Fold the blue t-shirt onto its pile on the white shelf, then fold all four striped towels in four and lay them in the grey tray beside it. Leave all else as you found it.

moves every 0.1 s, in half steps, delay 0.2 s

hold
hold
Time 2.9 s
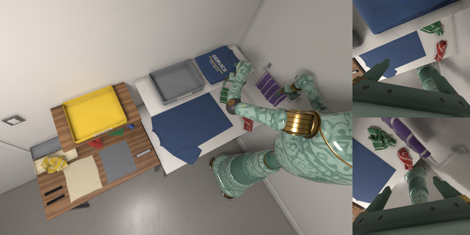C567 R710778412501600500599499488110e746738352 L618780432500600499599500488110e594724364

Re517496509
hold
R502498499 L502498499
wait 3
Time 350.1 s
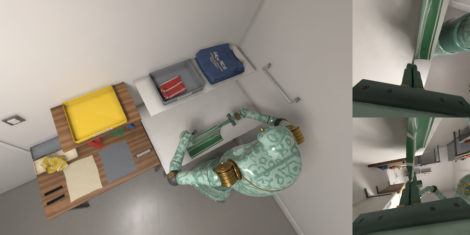C567 R618857388414525456546506412002e718809375 L545860350517598510547501412002e516794275

R489520525508502502500 L486520524513500506500
R488520523508502502500 L488520523513500506500
R488522523509500499500 L487522521511500507500
R490522522509500499500 L487520521510500506500
R490520522508502502500 L489520520512500505500
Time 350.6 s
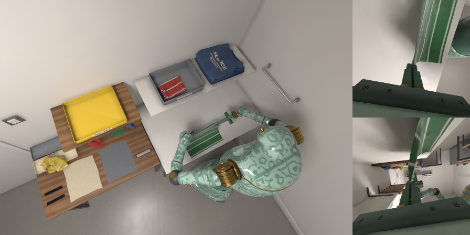C567 R615863395413527459546513412002e709813374 L542866357511597520546513412002e519798276

R492520521508502502500 L490520519513500506500
R490520519509500499500e467508499 L489520518511500507500
R489520518509500499500e466508497 L489518518511500507500
R491520517507502500500 L490520515511498507500
R495518515508502502500 L493518511510500506500
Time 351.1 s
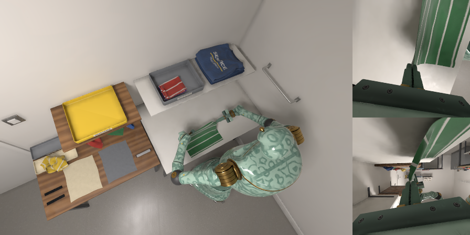C567 R612869401413529461546520413002e700814375 L539872362506595530545524414002e522801276

R498512508 L497510506506500503500
hold
hold
hold
hold
R507502492502500499500 L507500489504500502500
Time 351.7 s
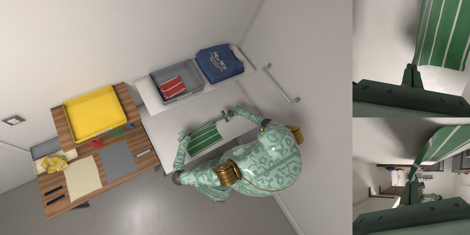C567 R611872403412530463545524414002e694815376 L537875364503593535544531416002e524804276

R512502481503500498500 L515502478506500503500
R516504477 L517502474506500503500
R518506476502500499500 L516504472506498503500
R517506478502500499500 L515506475506498503500
R517506478503502498500 L518506476506500503500
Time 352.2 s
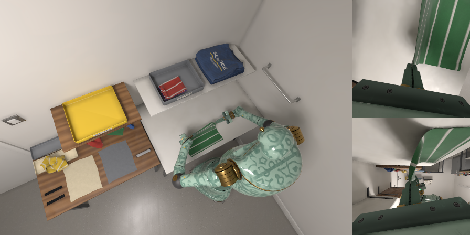C567 R613873399412531463545525414002e699816373 L540876360501592539544535417002e524804271

R518508476505502497500 L517506474505500504500
R518508476 L517508474506498503500
R519510477506500499500 L517510474506500503500
R518512476506500499500 L518512476507500505500
R520514475505502497500 L518514476507498505500
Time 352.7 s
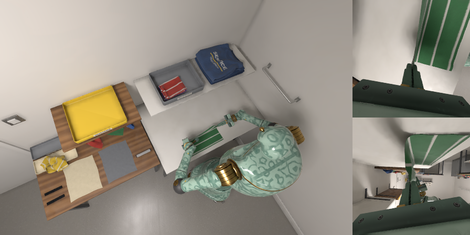C567 R618875393413534465545527415002e706817369 L545878353498590544543541420002e526804264

R520514475505502497500 L518514476506498503500
R518514476505500497500 L518516476506500503500
R518516476505500497500 L516516477507500505500
R516520477507502496500 L514518476507498505500
R515522478510502497500 L514520476509498504500
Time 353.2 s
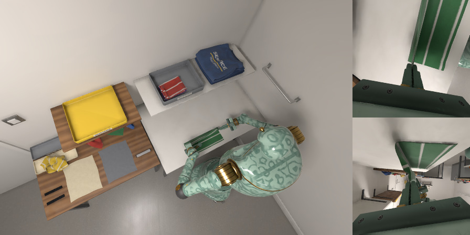C567 R622879386413538467545530416002e713818363 L550882346495587550542547422002e530806257

R516524479510502494500 L515522478510498506500
R516524479510504494500 L513524479508500507500
R515526482512504493500 L511526480507500505500
R513528483510502494500 L511526482509498504500
R512530484509502495500 L509528483509498504500
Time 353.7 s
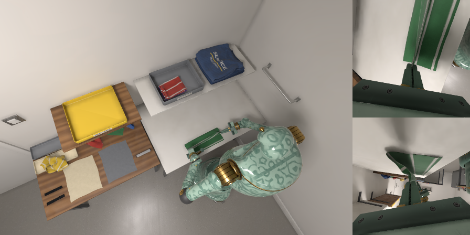C567 R626886380415544473544535418002e717818358 L554888340491582556540555427002e536808250

R512534484509502495500 L509530483507498505500
R511536487507502496500 L508530486506498506500
R509536488507502496500 L506530487506498506500
R508530493507502496500 L506526490506500503500
R507520496507502496500 L503516494506500503500
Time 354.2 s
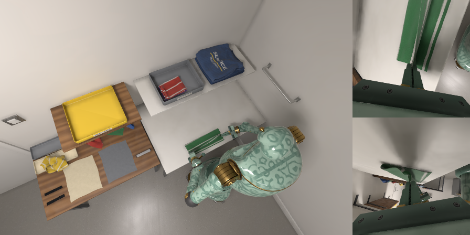C567 R629895376416549478545540420002e717820353 L557896336487578562539561431002e545812245

R505510497 L501508495
R504504500502500499510 L499502498501498502510
R501500502502500499506 L497500499500498500506
L500498500
R500496500500500500506 L502496499500500500507
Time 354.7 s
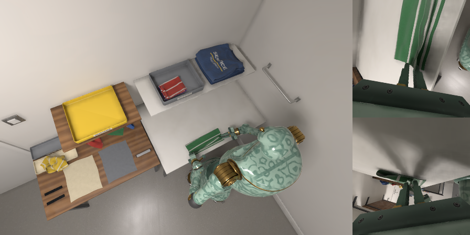C567 R630898375417552481545542421012e716821350 L557900335485575564538564434011e550814243

R502496499500500500514 L502494499500500500514
R503494501 L502492499
R503494501 L502492499
R509492499 L503490494
R516488500500500500504 L505486485500500500504
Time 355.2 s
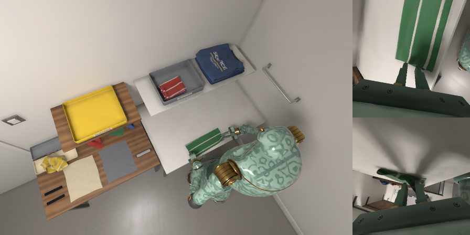C567 R631897375417552481545542421020e717821350 L558898335485575564538564434020e550814243

R526484501 L510482478
R531484501 L513480474
R528482500 L509478476
R521480500500498500504 L506476483500502500504
R511480498500492493500 L504476491494506497500
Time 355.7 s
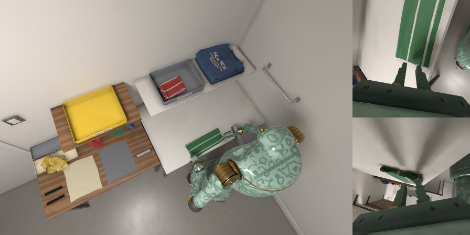C567 R636894375417552481545542421024e722818350 L560894329485575564538564433024e550811238

R505478497504484486503 L504476495486508496503
R503476498506480483500 L503474498484510496500
R502474499505480481500 L506474499483510494500
R501472497505480481500 L506472499484510493500
R500468496505480481505 L504470500485510495505
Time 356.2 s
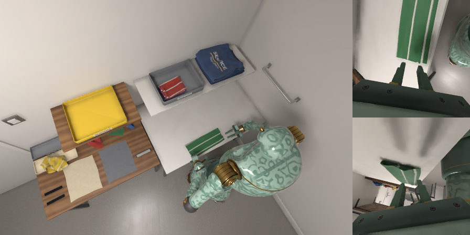C567 R639888375426561473558539429031e728813356 L561887327491581557535557426031e542806238

R498466497505480481500 L504468502484510496500
R495464499505480481500 L505466504483512494500
R493460500505480481500 L502464508484512493500
R490460499504482484500 L502466508485510495500
R493474500503490489500 L503478505
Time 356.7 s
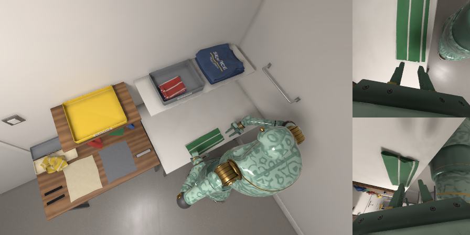C567 R638879374444575465576530443036e729806368 L562879328500589545530543415036e531801244

R497492499501496495503 L501492502497502499503
hold
hold
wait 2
L512500512496514500500
L523502524491530501503
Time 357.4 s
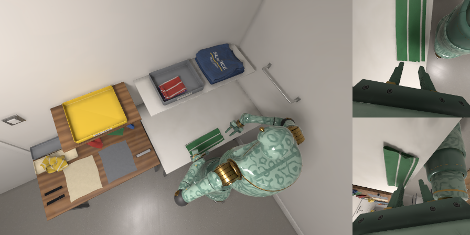C567 R637875374452579463582526449039e727804373 L562875329503591540528538412039e527799247

L527504531489534502500
L527504531488534500500
L526504529488534500500
L525506527489536502500
L525508527491534501500
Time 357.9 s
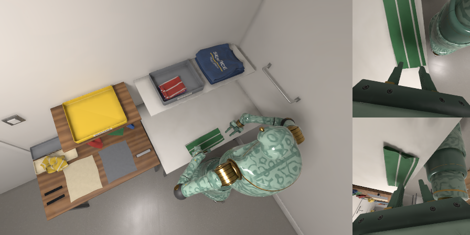C567 R637875374452579463582526448039e727804373 L567876335512594532506531405042e527803257

L527508526491534501503
L527508526489534502500
L527510526489534502500
L526510524488534500500
L526510524489534502500
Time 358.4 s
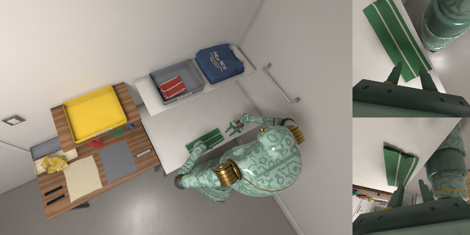C567 R637875374452579463582526448039e727804373 L574878343519597518475522406045e528808272

L529512525492532502500
L530516527493530504503
L531520529494530506500
L534524531494530506500
L534528531494528506500
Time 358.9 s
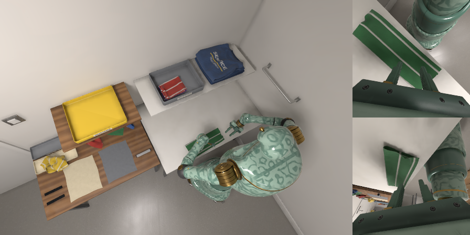C567 R637875374452579463582526448039e727804373 L582881350520598503446513417048e533811288

L532528527494528506500
L530530524494530506500
L524530521497530506500
L518530515496530505500
L511528510496526505500
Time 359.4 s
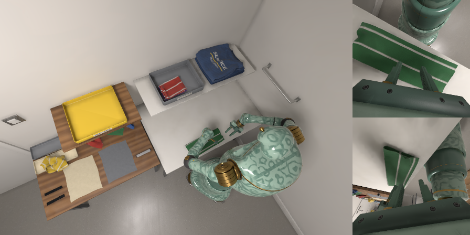C567 R637875374452579463582526448039e727804373 L591889358514599492425505434048e545814303

L505528504498516504500
L500528500
L501530497
L499528498
L500522500
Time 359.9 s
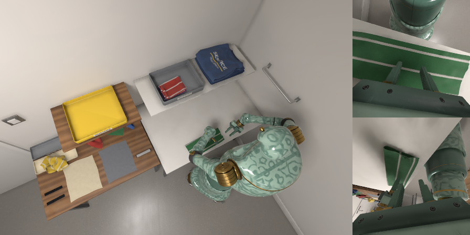C567 R637875374452579463582526448039e727804373 L593897360508599486414500450048e553815310

L501514502
L500506500
hold
L499502498500500500493
hold
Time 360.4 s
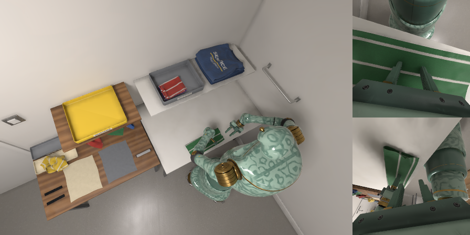C567 R637875374452579463582526448039e727804373 L594902360508599487414500450048e556816311

hold
hold
L500502500500500500494
hold
hold
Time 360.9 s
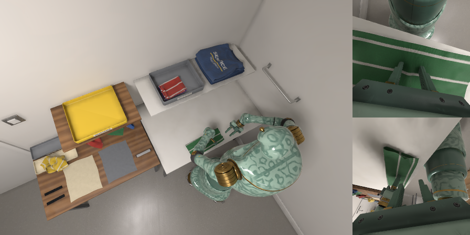C567 R637875374452579463582526448039e727804373 L593902360508599487414500450041e556816311

L500502500500500500494
hold
L499504498500500500494
hold
hold
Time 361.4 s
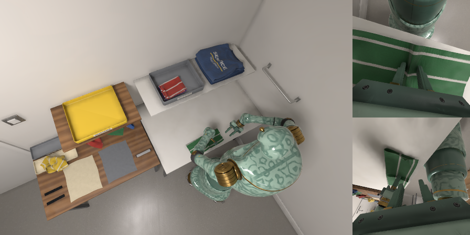C567 R637875374452579463582526448039e727804373 L593902360507599486414500450030e556816311

L499502498499500498494
hold
hold
hold
L500504500500500500494
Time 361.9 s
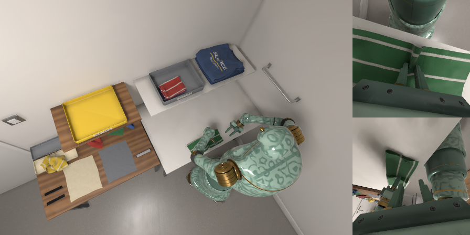C567 R637875374452579463582526448039e727804373 L593902360508599486413500450018e556816311

hold
hold
hold
L501504497500498500496
hold
L499504498500500500497
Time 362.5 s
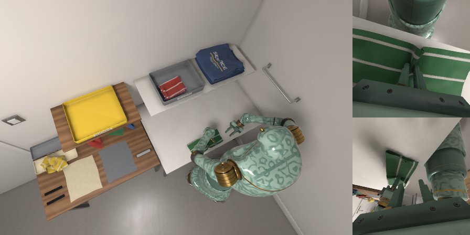C567 R637875374452579463582526448039e727804373 L593902360508599486413500450008e556816311

hold
hold
hold
L499504498500500500497
hold
hold
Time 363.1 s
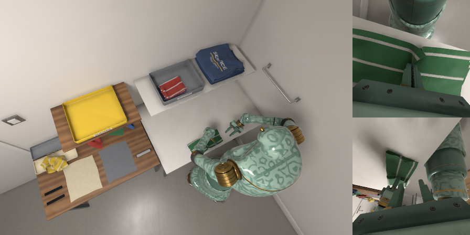C567 R637875374452579463582526448039e727804373 L594902360508599487413500450003e556816311

L499504498500500500504
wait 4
L499498498
L499492498
L499484498
L499480498
L500476500
L500476500
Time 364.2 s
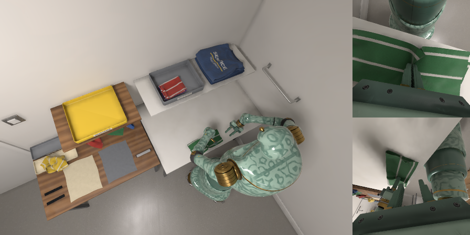C567 R637875374452579463582526448039e727804373 L593900360508599487413500450003e555816310

L500474500
L501470497
L501468497
L500466500
L500462500
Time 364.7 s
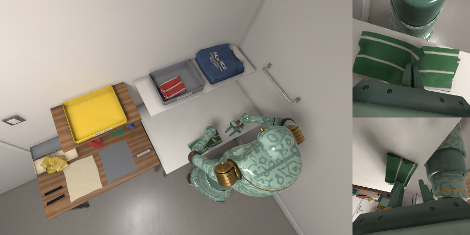C567 R637875374452579463582526448039e727804373 L593893360508599487413500450003e551814310

L500458500
L500456500
L499452498
L499450498
L502448499
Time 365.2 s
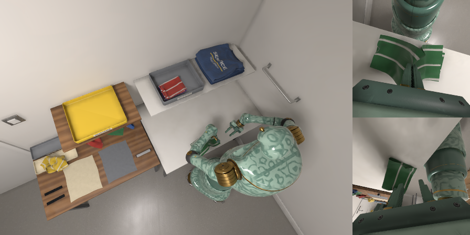C567 R637875374452579463582526448039e727804373 L593883360508599487414500450003e547812310

L502446499
L500440500e484484509
L499438498
L499436498
L499434498
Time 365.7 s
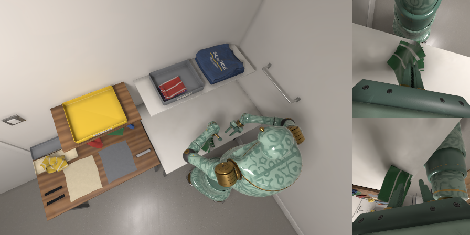C567 R637875374452579463582526448039e727804373 L593868360508599487414501450003e542808312

L502436499
L502460499
hold
hold
hold
